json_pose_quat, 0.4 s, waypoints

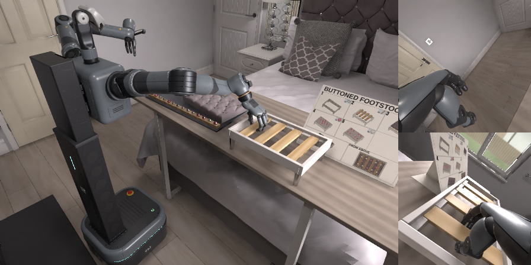R 466 -618 107, 9 0 -100, -8 -100 -1, 39, tips 17 20 123, 26 75 125, 6 75 124, -15 75 121. L 569 408 234, 1 1 -100, -47 -89 -1, 52, tips 17 -13 124, 27 -81 125, 6 -81 124, -16 -81 121. Base. Camera -493 -1081 767, 63 54 -56, 64 -77 -2
{"right": {"position": [0.466, -0.618, 0.107], "rotation": [0.004, -0.998, 0.040, -0.044], "gripper": 0.039, "thumb": [0.017, 0.020, 0.123], "index": [0.026, 0.075, 0.125], "middle": [0.006, 0.075, 0.124], "ring": [-0.015, 0.075, 0.121]}, "left": {"position": [0.569, 0.408, 0.234], "rotation": [0.006, -0.971, 0.240, -0.004], "gripper": 0.052, "thumb": [0.017, -0.013, 0.124], "index": [0.027, -0.081, 0.125], "middle": [0.006, -0.081, 0.124], "ring": [-0.016, -0.081, 0.121]}, "base": [0.000, 0.000, 0.000]}

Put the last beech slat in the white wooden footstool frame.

{"right": {"rotation": [0.004, -0.998, 0.041, -0.044], "gripper": 0.055, "thumb": [0.017, 0.012, 0.123], "index": [0.026, 0.082, 0.125], "middle": [0.006, 0.082, 0.124], "ring": [-0.015, 0.081, 0.121]}, "left": {"index": [0.027, -0.082, 0.125]}}
